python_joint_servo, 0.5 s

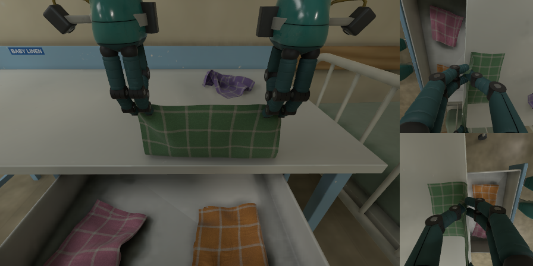R joints 88 50 -77 101 -93 83 70, 458 -119 930, 4 -2 -100, -100 0 -4, 0, tips 0 -7 146, 12 5 147, -12 4 148. L joints 105 48 -98 100 -82 67 71, 458 93 933, 5 0 -100, 100 0 5, 0, tips 0 6 146, 12 -3 147, -12 -2 147. Torso joints 484. Base. Head 0 34. Camera 197 0 1058, 83 0 -56, 0 -100 0
right.servo_j([1.542, 0.873, -1.348, 1.767, -1.616, 1.452, 1.219])
right.gripper.move(0.000)
right.move_thumb(0.000, -0.007, 0.146)
right.move_index(0.012, 0.005, 0.147)
right.move_middle(-0.012, 0.004, 0.148)
left.servo_j([1.830, 0.832, -1.712, 1.752, -1.425, 1.177, 1.244])
left.gripper.move(0.000)
left.move_thumb(0.000, 0.006, 0.146)
left.move_index(0.012, -0.003, 0.147)
left.move_middle(-0.012, -0.002, 0.147)
torso.move(0.484)
base.move(0.000, 0.000, 0.000)
head.move(0.000, 0.599)

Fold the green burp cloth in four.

right.servo_j([1.537, 0.829, -1.348, 1.628, -1.591, 1.459, 1.116])
right.move_thumb(0.000, 0.006, 0.140)
right.move_index(0.012, -0.003, 0.143)
right.move_middle(-0.012, -0.008, 0.142)
left.servo_j([1.797, 0.770, -1.698, 1.587, -1.370, 1.216, 1.125])
left.move_thumb(0.000, -0.007, 0.140)
left.move_index(0.012, 0.006, 0.143)
left.move_middle(-0.012, 0.009, 0.142)
